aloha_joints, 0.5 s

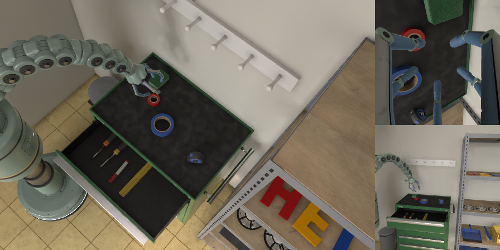R joints -20 19 1 17 -7 9 47, 691 218 1105, 47 11 -88, 83 -39 39, 75, tips 0 -44 192, 42 -14 192, 26 35 192, -26 35 192, -42 -14 192. Torso joints 337. Camera 697 -580 2495, 9 39 -92, 99 -8 7
[-0.354, 0.326, 0.010, 0.303, -0.130, 0.152, 0.814, 0.41, 0.000, -0.044, 0.192, 0.042, -0.014, 0.192, 0.026, 0.035, 0.192, -0.026, 0.035, 0.192, -0.042, -0.014, 0.192, 0.337]

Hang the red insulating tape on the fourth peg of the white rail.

[-0.383, 0.455, 0.035, 0.101, -0.037, 0.384, 0.676, 0.41, 0.000, -0.044, 0.192, 0.042, -0.013, 0.192, 0.026, 0.035, 0.192, -0.026, 0.035, 0.192, -0.042, -0.013, 0.192, 0.337]
